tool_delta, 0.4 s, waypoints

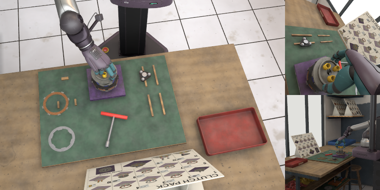R -109 1003 577, 0 100 0, 76 0 -65, 74, tips 15 3 125, 24 92 126, 6 92 125, -10 43 56, -22 42 51. Base. Camera 1949, 4 90 42, 100 -4 0

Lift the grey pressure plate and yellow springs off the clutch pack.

R554636496500500500486t501519499i500492501m500491499r500500500l501499501 B500500500
